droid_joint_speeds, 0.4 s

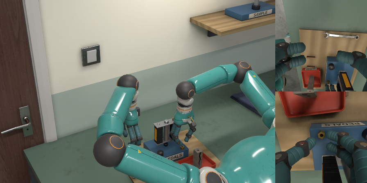R joints 129 52 -77 111 110 -89 12, 417 -36 968, -1 0 -100, 25 97 0, 16, tips 0 -17 145, 12 16 147, -12 16 147. L joints 153 82 -99 107 -57 98 40, 438 233 1082, 0 1 -100, 97 -26 0, 46, tips 0 32 129, 12 -31 131, -12 -31 131. Torso joints 385. Base. Camera -500 986 1962, 67 -57 -49, -65 -76 -1

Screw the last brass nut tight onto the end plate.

[-0.05, -0.01, 0.00, 0.01, -0.03, 0.01, -0.11, 0.87, 0.000, 0.000, 0.000, 0.000, 0.000, 0.000, 0.000, 0.000, 0.000, 0.00, 0.00, 0.00, 0.00, 0.00, 0.00, 0.00, 0.63, 0.000, 0.000, 0.000, 0.000, 0.000, 0.000, 0.000, 0.000, 0.000, 0.000, 0.000, 0.000, 0.000]
